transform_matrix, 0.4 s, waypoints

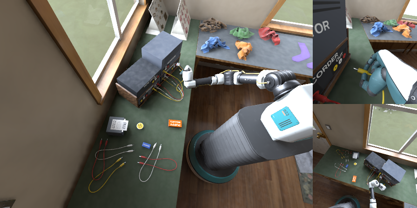R 305 -661 87, 21 -45 -87, -78 -61 12, 1, tips 17 35 106, 19 56 108, 7 45 63, -10 43 56, -22 42 50. Base. Camera 730 124 1054, -13 -46 -88, -98 20 3
matrix: 0.584 -0.784 0.210 0.305 -0.657 -0.608 -0.445 -0.661 0.477 0.122 -0.871 0.087; gripper: 0.001; thumb: 0.017 0.035 0.106; index: 0.019 0.056 0.108; middle: 0.007 0.045 0.063; ring: -0.010 0.043 0.056; little: -0.022 0.042 0.050
base: 0.000 0.000 0.000

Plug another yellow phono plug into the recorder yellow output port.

matrix: 0.569 -0.770 0.289 0.325 -0.683 -0.638 -0.356 -0.695 0.458 0.005 -0.889 0.045; gripper: 0.000; thumb: 0.019 0.044 0.102; index: 0.021 0.047 0.103; middle: 0.007 0.046 0.063; little: -0.021 0.042 0.050
